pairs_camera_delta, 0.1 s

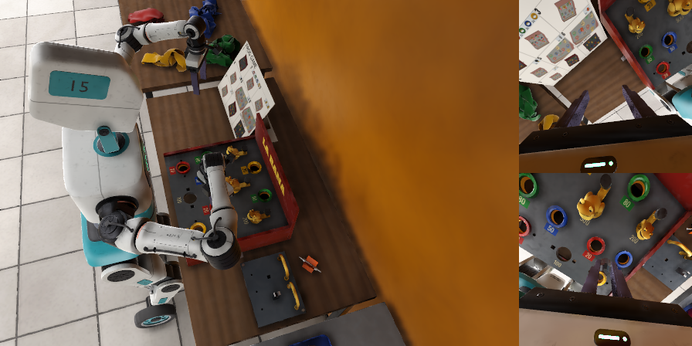R -153 114 1356, -6 56 83, 72 60 -35, 23. L -237 -357 1513, -6 55 83, -22 80 -55, 80. Base. Camera 1400, 6 -56 -83

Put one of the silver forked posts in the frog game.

R: position x=-39 y=-38 z=+14 rotation rx=+1.6 ry=-12.0 rz=-17.2 grip=-23 | L: position x=+0 y=+0 z=+0 rotation rx=-0.1 ry=+0.0 rz=+0.0 | base forward=+0 left=+0 turn_left=+0.0
